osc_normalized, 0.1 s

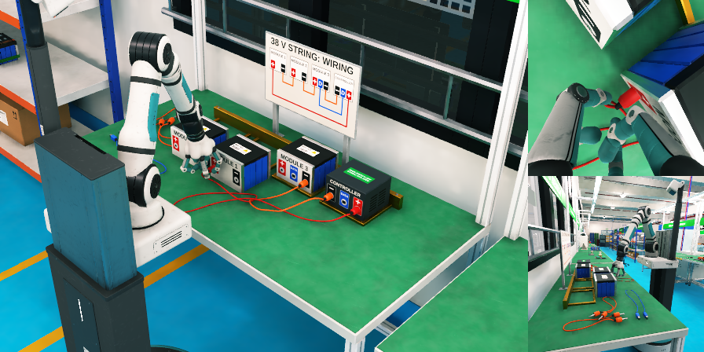R 491 211 52, 23 -1 -97, 0 -100 1, 34, tips 0 -23 144, -17 8 94, 15 21 146, -16 21 147, -26 -8 108. Base. Camera -867 -1402 1394, 60 59 -54, 70 -71 1

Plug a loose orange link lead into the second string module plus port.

[-0.030, -0.003, 0.067, 0.000, 0.000, 0.000, 0.55, 0.000, 0.000, 0.000, 0.000, 0.000, 0.000, 0.000, 0.000, 0.000, 0.000, 0.000, 0.000, 0.000, 0.000, 0.000, 0.000, 0.000, 0.000]
